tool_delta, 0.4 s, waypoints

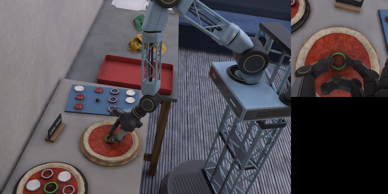R -28 1111 1076, -56 83 -1, 0 1 100, 34, tips 0 -29 176, 30 128 154, 0 28 178, -30 -25 119. Camera 1162, 7 62 78, 99 -12 0

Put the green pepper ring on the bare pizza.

R500500500500500500482t500500500i500501499m500493501r500500500
